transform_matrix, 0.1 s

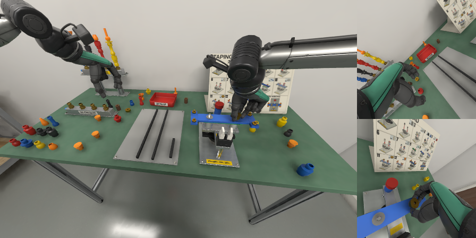R 502 -148 148, -1 1 -100, 68 -73 -1, 21, tips 14 29 124, 24 66 125, 5 63 124, -10 42 57, -22 41 51. L 526 304 215, -1 1 -100, -99 17 1, 56, tips 15 -11 125, 24 -82 126, 6 -82 125, -10 -40 66, -22 -39 59. Base. Head 7 31. Camera 164 10 408, 75 10 -65, 12 -99 -2
right matrix: 0.729 0.685 -0.009 0.502 0.685 -0.729 0.006 -0.148 -0.002 -0.011 -1.000 0.148; gripper: 0.021; thumb: 0.014 0.029 0.124; index: 0.024 0.066 0.125; middle: 0.005 0.063 0.124; ring: -0.010 0.042 0.057; little: -0.022 0.041 0.051
left matrix: -0.169 -0.986 -0.013 0.526 -0.986 0.168 0.007 0.304 -0.005 0.014 -1.000 0.215; gripper: 0.056; thumb: 0.015 -0.011 0.125; index: 0.024 -0.082 0.126; middle: 0.006 -0.082 0.125; ring: -0.010 -0.040 0.066; little: -0.022 -0.039 0.059
base: 0.000 0.000 0.000
head: 0.121 0.540

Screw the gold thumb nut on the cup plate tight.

right matrix: 0.963 0.271 -0.007 0.503 0.271 -0.963 -0.008 -0.146 -0.009 0.005 -1.000 0.150; gripper: 0.006; thumb: 0.018 0.043 0.120; index: 0.023 0.058 0.122; middle: 0.005 0.058 0.122; ring: -0.011 0.042 0.057; little: -0.021 0.040 0.052
left matrix: -0.169 -0.986 -0.014 0.527 -0.986 0.169 0.006 0.305 -0.004 0.014 -1.000 0.215; little: -0.021 -0.039 0.059
